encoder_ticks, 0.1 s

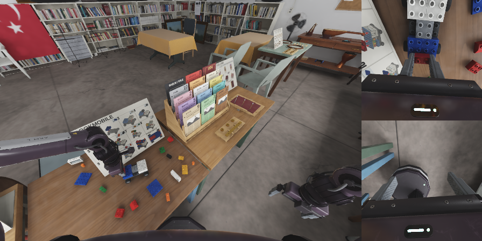R joints 62 109 -95 123 -59 -9 -39, 236 -451 104, -1 0 -100, -63 -77 0, 110. L joints 93 63 -125 110 -59 -9 -114, 389 308 69, 0 1 -100, -92 -38 0, 30. Torso joints 762. Base. Head 0 46. Camera 133 -2 715, 70 0 -72, 0 -100 0
2753,3285,968,3452,1381,1946,1604,110,3109,2769,627,3296,1373,1944,752,30,762,0,0,2048,2047,2568

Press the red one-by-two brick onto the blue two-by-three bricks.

2753,3286,968,3453,1381,1946,1604,110,3109,2769,627,3297,1372,1943,752,45,762,0,0,2048,2049,2570
